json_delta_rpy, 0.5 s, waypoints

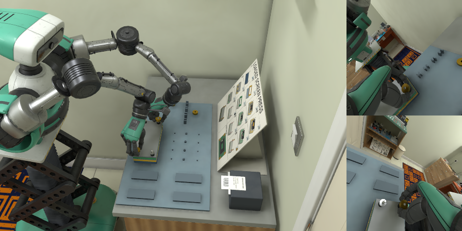R 423 -35 75, -1 0 -100, -37 -93 0, 19, tips 15 29 124, 24 60 125, 7 65 125, -11 43 56, -22 42 50. L 480 154 76, -1 0 -100, 98 -21 -1, 18, tips 14 -30 124, 24 -63 125, 6 -63 125, -10 -43 56, -22 -42 51. Base. Camera 681 -966 1080, -9 75 -66, 99 10 -2

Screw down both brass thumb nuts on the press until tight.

{"right": {"position": {"x": -0.2, "y": 1.3, "z": 1.9}, "rotation": {"roll": 0.5, "pitch": 0.1, "yaw": -7.5}, "grip": 0.02, "thumb": {"thumb_x": 1.6, "thumb_y": 10.3, "thumb_z": -3.1}, "index": {"index_x": -1.2, "index_y": -3.3, "index_z": -1.1}, "middle": {"middle_x": -0.8, "middle_y": -6.9, "middle_z": -2.6}, "ring": {"ring_x": -0.2, "ring_y": 0.2, "ring_z": -0.2}, "little": {"little_x": 0.5, "little_y": 0.0, "little_z": -0.1}}, "left": {"position": {"x": -0.2, "y": 0.4, "z": 0.8}, "rotation": {"roll": 0.0, "pitch": 0.1, "yaw": -7.5}, "grip": 0.03, "thumb": {"thumb_x": -2.3, "thumb_y": -9.9, "thumb_z": -2.8}, "index": {"index_x": -1.0, "index_y": 6.1, "index_z": -1.7}, "middle": {"middle_x": 0.0, "middle_y": 5.3, "middle_z": -2.0}, "ring": {"ring_x": -0.1, "ring_y": -0.2, "ring_z": -0.1}, "little": {"little_x": 0.3, "little_y": 0.0, "little_z": 0.0}}, "base": {"forward": -0.1, "left": 0.1, "turn_left": 0.0}}
